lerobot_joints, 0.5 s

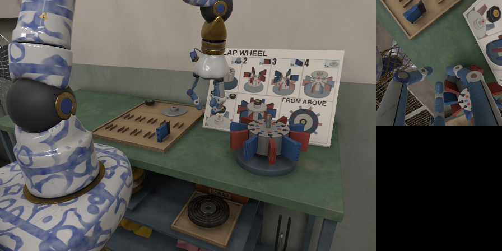R joints -9 20 -50 115 27 57 8, 402 -188 159, 6 11 -99, 45 -89 -7, 32, tips 0 -24 147, 21 12 147, -21 12 147. Torso joints 501. Base. Camera -208 -443 411, 80 42 -43, 45 -89 -5
{"j1.pos": -9.4, "j2.pos": 19.7, "j3.pos": -50.5, "j4.pos": 114.7, "j5.pos": 27.0, "j6.pos": 57.0, "j7.pos": 8.2, "grip.pos": 23, "thumb_x.pos": 0.0, "thumb_y.pos": -24.3, "thumb_z.pos": 146.6, "index_x.pos": 21.1, "index_y.pos": 12.0, "index_z.pos": 146.9, "middle_x.pos": -20.8, "middle_y.pos": 12.2, "middle_z.pos": 146.7, "t1.pos": 501.2, "forward.pos": 0.0, "left.pos": 0.0, "turn_left.pos": 0.0}

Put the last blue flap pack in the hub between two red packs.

{"j1.pos": -37.9, "j2.pos": 21.5, "j3.pos": -51.5, "j4.pos": 127.6, "j5.pos": 27.6, "j6.pos": 41.3, "j7.pos": 49.3, "grip.pos": 23, "thumb_x.pos": 0.0, "thumb_y.pos": -24.9, "thumb_z.pos": 147.3, "index_x.pos": 21.2, "index_y.pos": 12.0, "index_z.pos": 146.9, "middle_x.pos": -20.5, "middle_y.pos": 11.9, "middle_z.pos": 147.0, "t1.pos": 501.3, "forward.pos": 0.1, "left.pos": 0.0, "turn_left.pos": 0.0}
